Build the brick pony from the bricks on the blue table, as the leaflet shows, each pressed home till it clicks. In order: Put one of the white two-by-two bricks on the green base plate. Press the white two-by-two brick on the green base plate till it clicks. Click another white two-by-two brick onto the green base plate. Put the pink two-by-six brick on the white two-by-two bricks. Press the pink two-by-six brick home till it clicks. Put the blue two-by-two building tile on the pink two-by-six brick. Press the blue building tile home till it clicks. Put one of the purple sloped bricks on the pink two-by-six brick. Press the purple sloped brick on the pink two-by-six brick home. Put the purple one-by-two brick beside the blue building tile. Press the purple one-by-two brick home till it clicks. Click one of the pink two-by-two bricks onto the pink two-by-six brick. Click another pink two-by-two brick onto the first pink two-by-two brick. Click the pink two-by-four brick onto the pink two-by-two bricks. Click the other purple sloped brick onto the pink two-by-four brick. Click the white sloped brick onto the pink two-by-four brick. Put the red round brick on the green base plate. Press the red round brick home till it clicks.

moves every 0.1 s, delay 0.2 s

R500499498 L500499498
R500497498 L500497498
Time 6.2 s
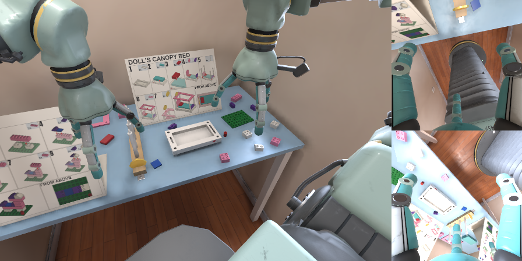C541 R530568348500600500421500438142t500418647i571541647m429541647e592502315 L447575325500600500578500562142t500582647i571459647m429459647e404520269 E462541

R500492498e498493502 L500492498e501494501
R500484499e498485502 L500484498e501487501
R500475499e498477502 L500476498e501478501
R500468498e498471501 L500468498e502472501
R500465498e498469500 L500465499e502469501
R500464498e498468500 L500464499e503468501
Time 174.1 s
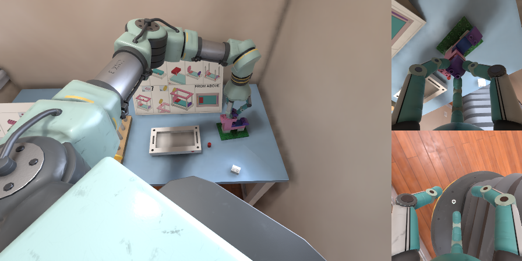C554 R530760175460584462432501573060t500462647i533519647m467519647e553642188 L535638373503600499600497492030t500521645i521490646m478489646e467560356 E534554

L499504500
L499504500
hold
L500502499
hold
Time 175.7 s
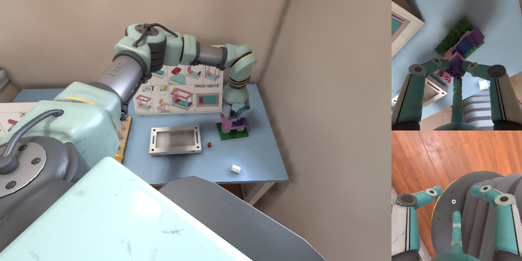C554 R530761175460584462432501573060t500462647i533519647m467519647e554642188 L535642374505600500599495491028t500519645i521490645m478490646e467563357 E534554

hold
hold
hold
L498502499
L498498499t500497499i492503497m509503497
L498497499t500499500i497501499m503501499
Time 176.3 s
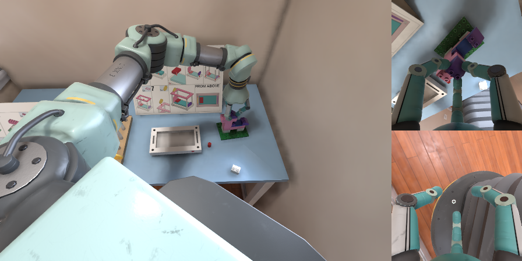C554 R530761176460584462432501573060t500462647i533519647m467519647e554642189 L535642374505600500599495491028t500519644i521490646m478489646e467563357 E534554

Lt500501500i501500500m499500500
Lt500502500i502499500m498499500
Lt500503500i503498500m498498500
Lt500503500m498498500
Lm499499500
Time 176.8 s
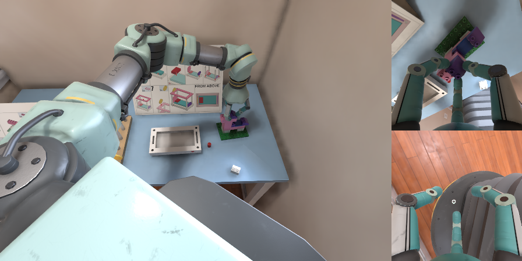C554 R530760175460584462432501573060t500462647i533519647m467519647e553642188 L534642374504600499599496491032t500521645i523489646m476489646e466563356 E534554

Lt500504500i501498500m500499500
Lt500505501m500499500
Li501498501m500498501
Lt500503502
Lt500502501
hold
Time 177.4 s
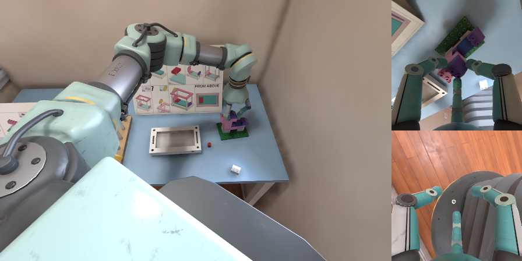C554 R530760175460584462432501573060t500462647i533519647m467519647e554642188 L534642374504600499599496491041t500528646i525486646m475486646e466563356 E534554

hold
L500486498500499500500t500503500i502498500m498498500
L500473496500497500500
L501461485500488501500m498499500
L501457470500479501500
L503463452499471501500
L503473437499466501500
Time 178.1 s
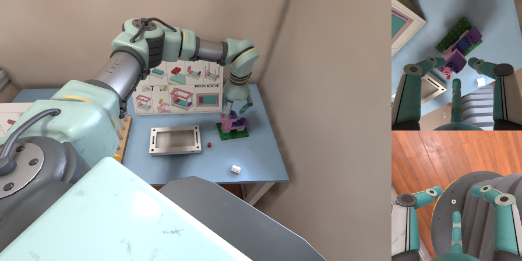C554 R530760175460584462432501573060t500462647i533519647m467519647e553642188 L534636373504600499600496494047t500532647i527484647m473484647e466559357 E534554

L504486428499464502500
L504496424499463502500
L504510426499462502500
L504523430499462501500
L503539441499462501500
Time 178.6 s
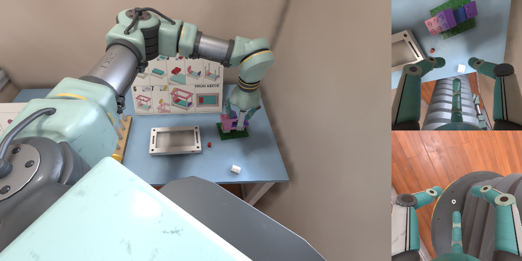C554 R530760175460584462432501573060t500462647i533519647m467519647e554642188 L536626351503600500593497536048t500532647i528484647m472484647e466556357 E534554

L502552452499462501500
L501558467499464501500
L501558479499468501500
L500549489500474501500
L499539495500480500500
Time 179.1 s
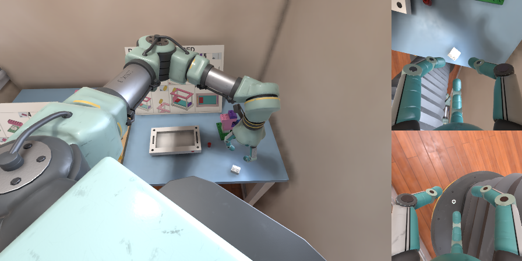C554 R530760175460584462432501573060t500462647i533519647m467519647e553642188 L537641329501600500565499576048t500532647i528484647m472484647e472570354 E534554

L499524498501487500500
L499513499
L500504499
hold
hold
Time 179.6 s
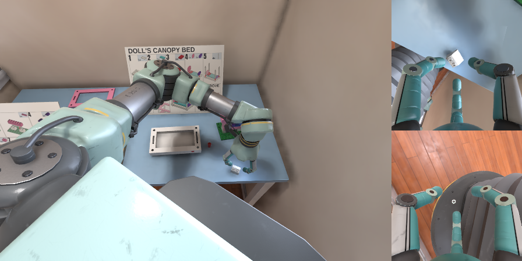C554 R530760175460584462432501573060t500462647i533519647m467519647e553642188 L537656326500600500542500591048t500532647i528484647m472484647e473582351 E534554

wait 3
L499499500
hold
hold
L498507500499500500500
L498515499499501500500
L497522499
L498524498
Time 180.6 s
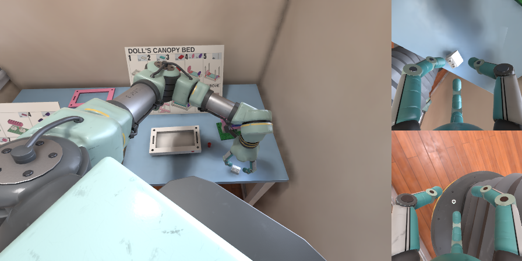C554 R530760175460584462432501573060t500462647i533519647m467519647e553642188 L537657326500600500542500591048t500532647i528484647m472484647e473583351 E534554

L499522499
L499518499
L499511499
L499505499
hold
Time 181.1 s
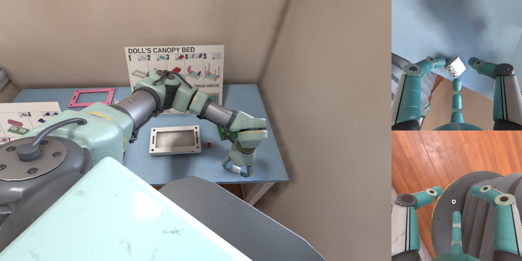C554 R530760175460584462432501573060t500462647i533519647m467519647e553642188 L537666326500600500543501590048t500532647i528484647m472484647e473588348 E534554

Lt500496500i496502500m504502500
Lt500488500i489506500m511506500
Lt500488500i489506500m511506500
Lt500488500i489507500m511506500
Lt500500499i496502498m504501498
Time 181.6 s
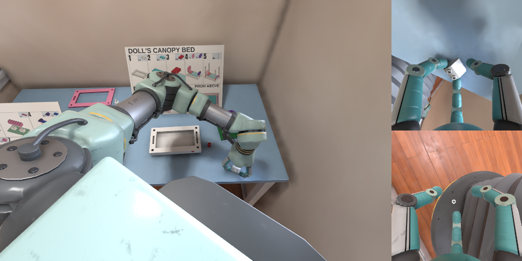C554 R530760175460584462432501573060t500462647i533519647m467519647e553642188 L537667326500600500543500590035t500525647i522487647m478487647e473589348 E534554

Lt500500498i493503496m507502496
Lm507502496
hold
hold
hold
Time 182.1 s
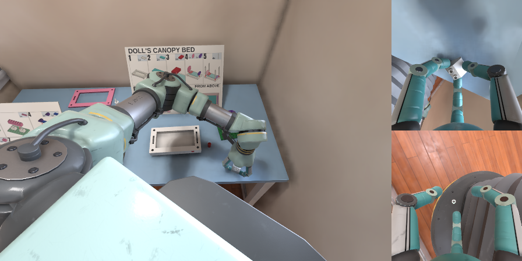C554 R530760175460584462432501573060t500462647i533519647m467519647e553642188 L537667326500600500543500590029t500520645i522491647m478490647e473589348 E534554

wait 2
L499487500
L499475500500498500500
L499465500500490499500
L499462501500480499500
L499460502500470499500
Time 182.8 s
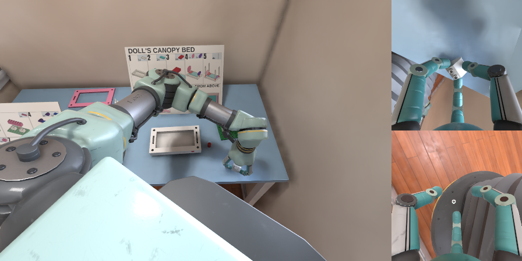C554 R530760175460584462432501573060t500462647i533519647m467519647e553642188 L537663326500600500542500591028t500519645i522491647m478490647e473588349 E534554

L499457504500463500500
L498455508500459500500
L497455512500457500500
L495457518500456499500
L494460523499456499500
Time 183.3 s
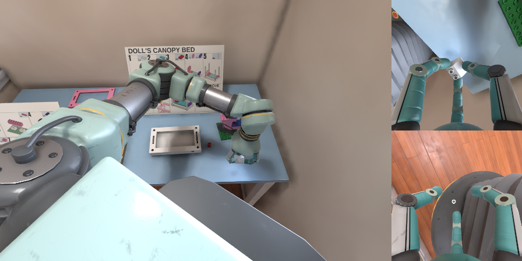C554 R530760175460584462432501573060t500462647i533519647m467519647e553642188 L536647328501600500501500600028t500519645i522491647m478490647e471582351 E534554

L493466530499456499500
L492472535499456500500
L491479540499456500500
L490485542499456500500
L490491544500457499500
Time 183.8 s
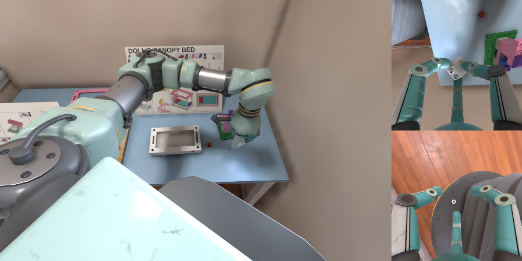C554 R530760175460584462432501573060t500462647i533519647m467519647e554642188 L534634338502600500445501584028t500519645i522491647m478490647e466578354 E534554

L490495544500457499500
L490498545500457499500
L490499545499456499500
L490500545499456499500
L490501544499457499500
